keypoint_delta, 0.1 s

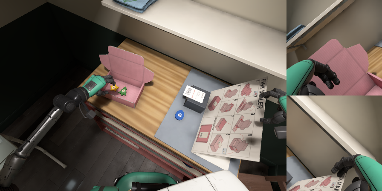R 466 452 223, 7 92 37, 17 -38 91, 73, tips 15 3 124, 24 91 125, 7 91 126, -10 40 66, -21 39 59. L -130 597 382, 32 85 42, -52 53 -67, 36, tips 15 -21 124, 24 -72 125, 6 -73 125, -10 -40 66, -21 -39 60. Base. Camera 1640, 5 87 50, 100 -6 0

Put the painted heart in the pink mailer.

R498500500500501496502497504t500501500i501500500r500500499l500501499 L499500500497503497502498503t500501500i500501500m500500500r500499499l500500500 B501487508
